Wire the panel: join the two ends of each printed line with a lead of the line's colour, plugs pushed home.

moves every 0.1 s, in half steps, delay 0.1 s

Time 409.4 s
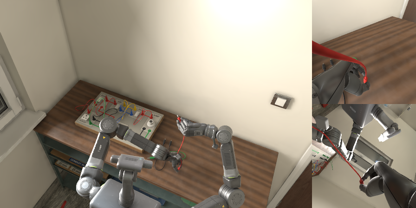C548 R534776475445508583416500445000t512536624i517558626m506545563r490543556l478542551e593827403 L538874466526591466447484417008t516471624i516438626m506457575r490459566l479461559e439813491

Lt499497500i500505500
Lt500497500i501505500
Lt500497500i500505500
Lt501500500i500502499
Lt501490497i502511496m500500498r500500498l500500499
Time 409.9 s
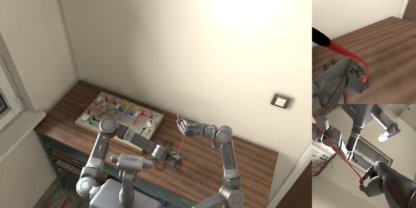C548 R534776475445508583416500445000t512536624i517558626m506545563r490543556l478542551e593827403 L538874466526591466447484417004t515468624i516443626m506457575r490459566l479461559e439813491

Lt502479493i504520491m500500497r500500497l500500497
Lt503472488i505525487
Lt503474489i504525487m500500497r500500497l500500497
Lt504474489i504526487m500500497r500500497
Lm500500497l501499498
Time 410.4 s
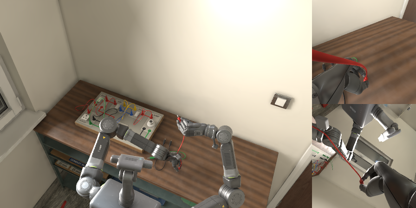C548 R534776475445508583416500445000t512536624i517558626m506545563r490543556l478542551e593827403 L538874466526591466447484417000t514466624i516445625m506456570r491460562l479460556e439813491

Li505526487m500500497r499500497l501499498
hold
R503496496494506496500t503512496i501487495 L496492500t504478491i504523489m500500497r500499497l500500498e503492496
R510496493485516492500t503511497i501488496 L492484502t504480493i504520491m500500497r500499497l500500498
R517496489478524487500t503510497i501490496 L488476504t504482494i503518492
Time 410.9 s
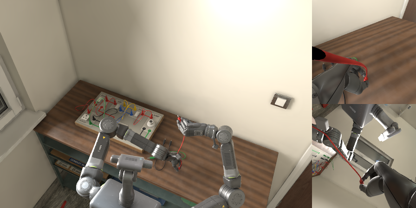C548 R535776474449513585414500448001t513535624i516558626m506545563r490543556l478542551e594825401 L537873467526591466447484417001t514466624i516444625m506456566r490459558l479459552e439812491

R519498488475528486500i501491497 L487470504t503484494i503517493m500500497r500499498l500499499
R521500492473528487500t502510497 L486466507500498500500t503484495i502516494m500499498
R521502496474528488500t501509498m500500501r500500501l501500501e504456469 L485462510t504486495i497516493r500499499l500499499
R519506497472528489500e502456472 L483458511500494500500t505489497i501513495m500499499r499499499
R517508498472528489500i501491498 L479454513501490497500t504494498i500508497
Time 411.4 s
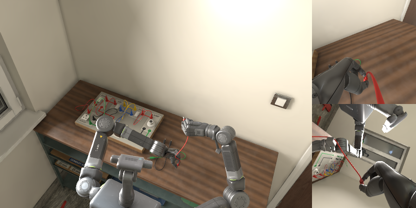C548 R541777473471536589405500469001t513535625i516558626m506545563r490542556l478542551e595814394 L535865469526591467449484416002t515466624i516444625m506455563r490458556l478458551e435808491

R513512500471528492500m500500501l500499501 L476452514501484497500t503495499i501506498r500499500
R513514503471528492500 L477450516500482496500t501494499m500500501r500500501l500500501
R511516504470530495500r500500501 L477452516500480496500e476472492
R510516506470528495500t501509497 L478452518500480496500t500492498e477468489
R508518507471528496500i502492497m500499501 L476452519501480497500i501507498e478474491
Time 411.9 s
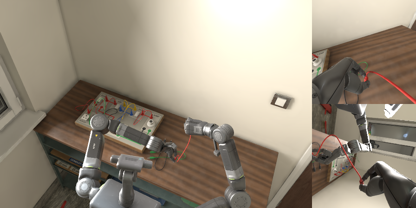C548 R546782474494558581400500492001t513535625i516558626m506545564r490542558l478541552e594807391 L530854473534590471461485409003t517467624i516444625m506455563r490458557l478458552e429802489

R504518509472528498500 L476452519501480497500e476476492
R503520510470528499500 L475456522501480497500t500492498
R504518512471528501500 L478454522502482495500i501509497
R504520512472528503500 L476456523502482495500m500500499r500499499l501500499
R502520513472528503500 L474456524503482496500
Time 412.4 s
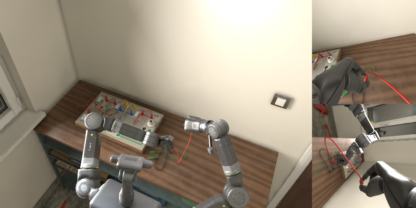C548 R548788476510575565401500515001t513535625i517558626m506544565r490542558l478541552e591801393 L525844479541589478476487404003t516467624i516444626m506455563r490457557l478458552e423797487

R502522513471528505500 L475456526501480497500t500491497
R502522513471528505500 L476458528501480497500i502509497
R502522513472528507500 L476460528502480495500
R502522513473530509500 L475460530503480496500i502510496
R500522513474530511500 L474462533503480496500t500490497
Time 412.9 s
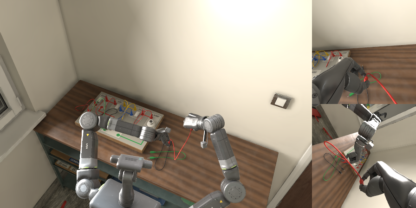C548 R549794478518589542407501537001t513535625i517558626m506544565r490542558l478541552e587798397 L520835486546588486491489401003t516467624i517444626m506455563r490457556l478458551e418794486

R501522515474528511500e484488517 L476462532503480496500i501510496e481484489
R501522515475528513500e484488517 L476466532503482496500e482486491
R503522514476528514500 L475468535503482496500t501489497e482488491
R500522513477528516500 L475470539503480496500i502511497
R501524515475528517500 L477472538503480496500i502511496
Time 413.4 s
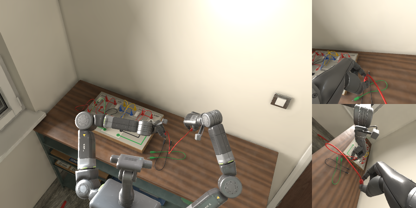C548 R550801481514597519418501558001t513535625i517558626m506544565r490542558l478541552e584796401 L515827495550586495506491401002t515467624i516444625m506455563r490457556l478458551e414791483

R501524515478528518500 L477472538503480496500t501488497
R503524514478528518500 L477474538503482496500t501488496i502512495
R502524513480528519500 L479478538503482496500
R502524513479528521500 L480480537504482498500t501487496
R503520510484522517500 L485486528502486499500
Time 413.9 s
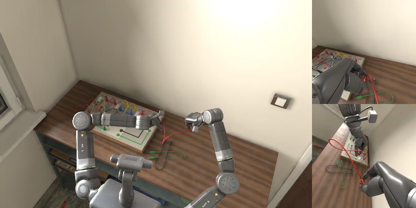C548 R550807484500600499434501575001t513535625i517558626m506544565r490542558l478541552e583798405 L510822505553585505521492403002t515467624i517444625m506455563r490457556l478458551e412790483

R502510504491514509500 L492490515i501513495
hold
R496496497 Lt502486496i502513495
L498498496
hold
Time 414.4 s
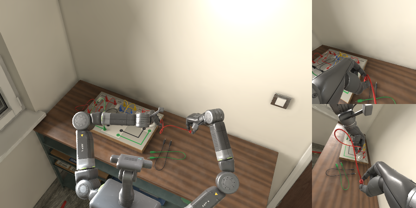C548 R550808485496600495438501579001t513535625i517558626m506544565r490542558l478541552e583799405 L509820507553585507524492403002t515467624i516444625m506455563r490457556l478458551e412790483

hold
hold
hold
hold
hold
